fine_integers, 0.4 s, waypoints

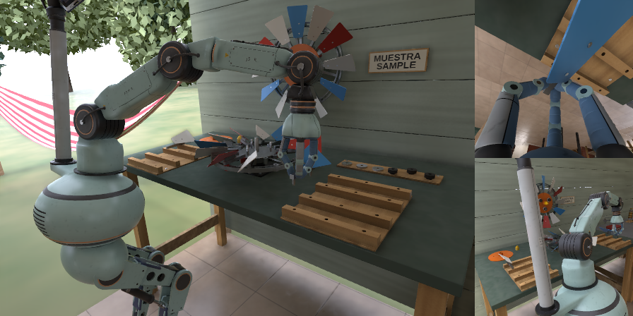R 159 -643 122, -13 0 -99, 1 -100 0, 4, tips 0 -16 145, 5 5 146, -5 6 143. Base. Camera -437 -1000 390, 69 65 -31, 67 -74 -6
15867,-64272,12246,31322,115,-2124,448,0,-1601,14512,462,549,14587,-484,580,14341,0,0,0

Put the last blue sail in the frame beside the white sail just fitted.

17785,-61964,15989,30677,-5963,-1412,3320,0,1295,12613,-2869,-1657,11048,2447,-1363,11467,-3,-17,1
